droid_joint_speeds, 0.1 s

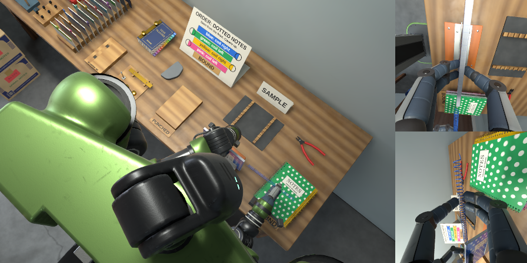R joints -58 -32 95 -117 -67 -56, 371 -120 172, 87 -1 -48, -48 -5 -87, 8, tips 0 -13 145, 12 13 146, -12 13 146. L joints -24 -20 115 -17 -59 -153, 379 114 151, 0 0 -100, 100 -2 0, 4, tips 0 12 145, 12 -10 146, -12 -10 146. Torso joints 826. Base. Camera 33 -53 1336, 26 23 -94, 65 -76 -1

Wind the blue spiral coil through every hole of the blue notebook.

[0.07, -0.02, 0.13, 0.20, 0.19, -0.15, 1.00, 0.000, 0.000, 0.000, 0.000, 0.000, 0.000, 0.000, -0.010, -0.003, 0.00, 0.00, 0.00, 0.00, 0.00, 0.00, 1.00, 0.000, 0.000, 0.000, 0.000, 0.000, 0.000, 0.000, 0.000, 0.000, 0.000, 0.000, 0.000, 0.00]
